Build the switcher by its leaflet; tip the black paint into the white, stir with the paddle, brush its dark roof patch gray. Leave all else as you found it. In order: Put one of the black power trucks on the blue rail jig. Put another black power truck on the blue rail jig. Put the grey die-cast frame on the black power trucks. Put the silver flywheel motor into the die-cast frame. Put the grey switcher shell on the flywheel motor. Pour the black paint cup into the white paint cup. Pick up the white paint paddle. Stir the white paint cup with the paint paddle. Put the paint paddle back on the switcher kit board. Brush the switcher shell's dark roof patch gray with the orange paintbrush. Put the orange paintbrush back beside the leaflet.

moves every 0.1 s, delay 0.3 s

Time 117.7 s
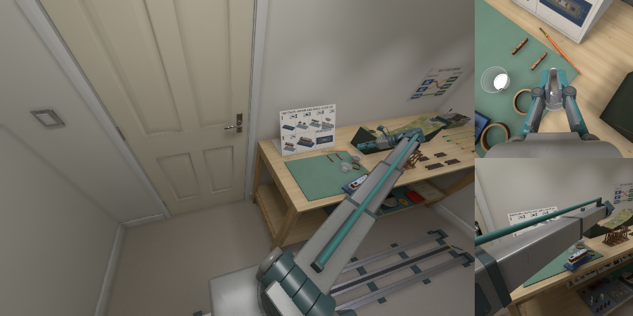C545 R694661438440567543558500581008e709623398

R490500520
R478500520
R479500506
R490500490
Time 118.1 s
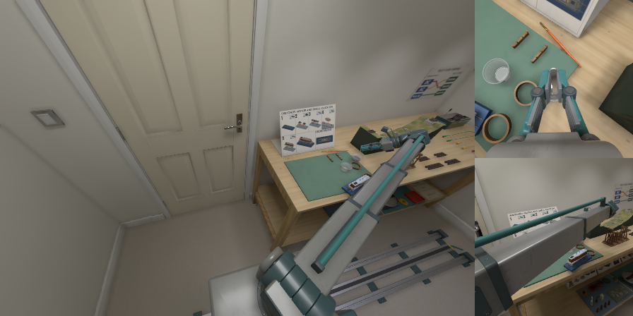C545 R697661439440567543558500581008e712623399

R510500482
R524500483
R523500497
R511500510
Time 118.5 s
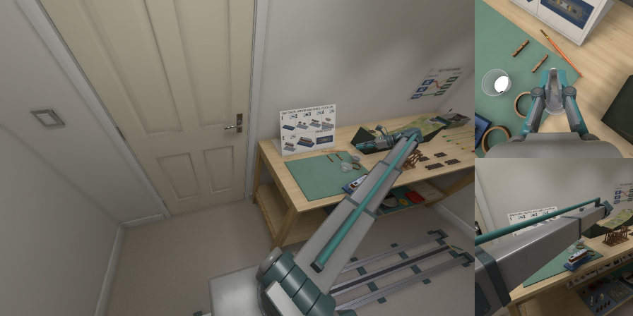C545 R693661439440567543558500581008e708623398

R489500516
R474500513
R476500501
R489500489
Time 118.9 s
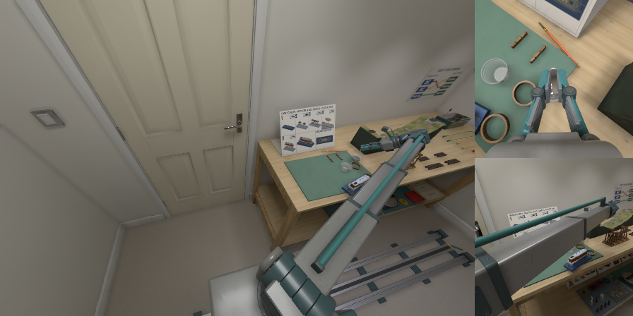C545 R698661439440567543558500581008e712623399

R511500486
R525500490
R524500502
R512500512
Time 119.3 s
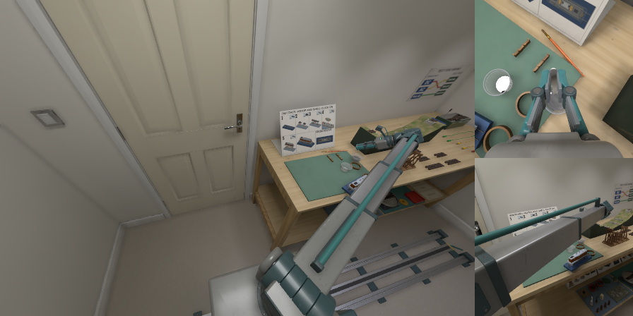C545 R693661438440567543558500581008e707623398

R490500513
R475500507
R476500494
R488500486
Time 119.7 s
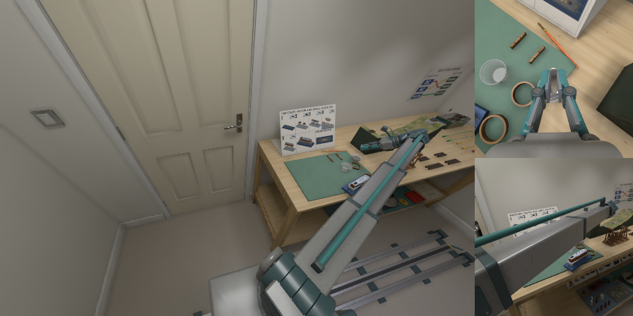C545 R698661440440567543558500581008e712623400

R509500488
R524500497
R523500509
R512500516
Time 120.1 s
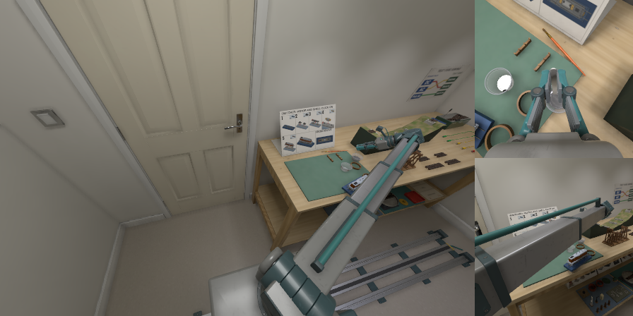C545 R693661437440567543558500581008e707623397

R491500512
R478500501
R479500487
R490499481
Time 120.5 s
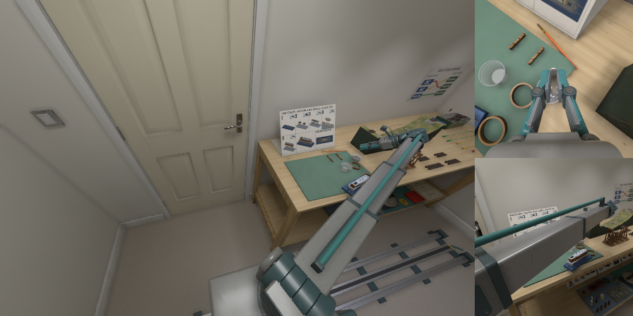C545 R698661441440567543558500581008e712623401

R508500488
R520500501
R518500515
R508500522
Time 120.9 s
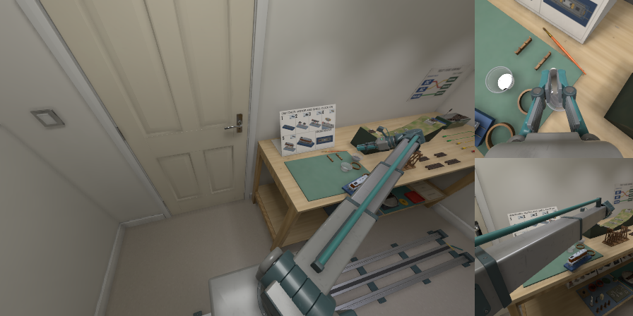C545 R693661437440567543558500581008e708623396

R492500513
R482500498
R485500482
R495500476
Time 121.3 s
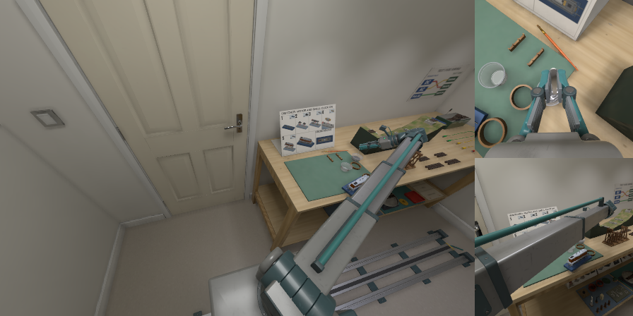C545 R697661442440567543558500581008e712623402

R509500486
R517500502
R511500518
R501500524
